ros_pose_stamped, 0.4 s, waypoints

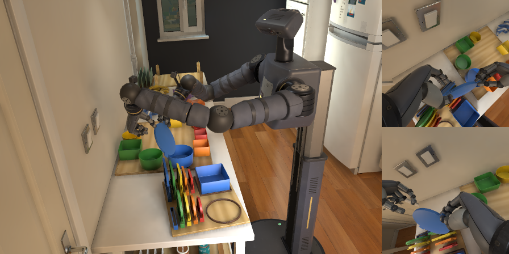R 570 19 292, 14 84 -52, 87 -36 -35, 0, tips 16 41 123, 20 53 126, 6 53 125, -12 47 122, -28 49 109. L 634 131 328, -62 -32 -71, -78 30 55, 30, tips 15 -24 125, 23 -69 126, 6 -69 125, -10 -40 66, -21 -39 59. Base. Camera 563 1279 894, -7 -89 -45, -99 11 -5
right_pose: {position: {x: 0.5704, y: 0.0195, z: 0.2916}, orientation: {x: -0.769, y: -0.414, z: -0.298, w: 0.386}}
right_gripper: {position: 0.0000}
right_thumb: {thumb_x: 0.0155, thumb_y: 0.0406, thumb_z: 0.1235}
right_index: {index_x: 0.0203, index_y: 0.0529, index_z: 0.1256}
right_middle: {middle_x: 0.0056, middle_y: 0.0525, middle_z: 0.1254}
right_ring: {ring_x: -0.0124, ring_y: 0.0473, ring_z: 0.1219}
right_little: {little_x: -0.0276, little_y: 0.0490, little_z: 0.1093}
left_pose: {position: {x: 0.6338, y: 0.1310, z: 0.3279}, orientation: {x: 0.585, y: -0.717, z: -0.078, w: 0.371}}
left_gripper: {position: 0.0298}
left_thumb: {thumb_x: 0.0151, thumb_y: -0.0245, thumb_z: 0.1246}
left_index: {index_x: 0.0234, index_y: -0.0691, index_z: 0.1258}
left_middle: {middle_x: 0.0060, middle_y: -0.0693, middle_z: 0.1254}
left_ring: {ring_x: -0.0099, ring_y: -0.0401, ring_z: 0.0664}
left_little: {little_x: -0.0209, little_y: -0.0392, little_z: 0.0593}
base: {forward: 0.0000, left: 0.0000, turn_left: 0.000}

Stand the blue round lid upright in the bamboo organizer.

right_pose: {position: {x: 0.5705, y: 0.0193, z: 0.2917}, orientation: {x: -0.769, y: -0.413, z: -0.299, w: 0.387}}
right_gripper: {position: 0.0002}
right_thumb: {thumb_x: 0.0174, thumb_y: 0.0776, thumb_z: 0.1015}
right_index: {index_x: 0.0191, index_y: 0.0258, index_z: 0.1104}
right_middle: {middle_x: 0.0049, middle_y: 0.0384, middle_z: 0.1174}
right_little: {little_x: -0.0277, little_y: 0.0489, little_z: 0.1093}
left_pose: {position: {x: 0.6073, y: 0.1167, z: 0.3003}, orientation: {x: 0.582, y: -0.723, z: -0.074, w: 0.364}}
left_gripper: {position: 0.0302}
left_thumb: {thumb_x: 0.0152, thumb_y: -0.0242, thumb_z: 0.1246}
left_middle: {middle_x: 0.0068, middle_y: -0.0698, middle_z: 0.1255}
left_ring: {ring_x: -0.0098, ring_y: -0.0402, ring_z: 0.0658}
left_little: {little_x: -0.0215, little_y: -0.0391, little_z: 0.0588}
